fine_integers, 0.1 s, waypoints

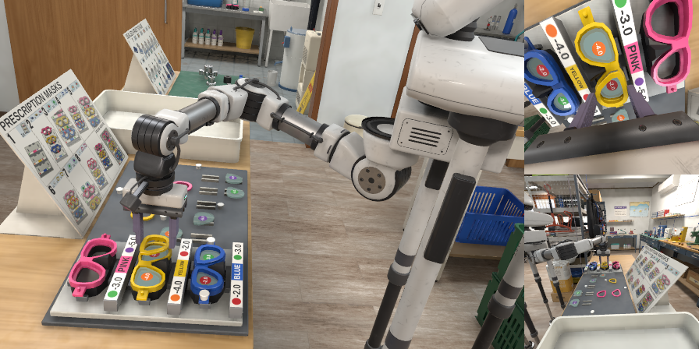R 629 290 86, -1 0 -100, 96 27 -1, 56. Base. Camera 252 901 619, 25 -85 -46, -94 -33 11
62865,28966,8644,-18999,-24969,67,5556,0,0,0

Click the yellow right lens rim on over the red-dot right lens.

62866,29066,7943,-18892,-25063,67,4655,15,-16,2
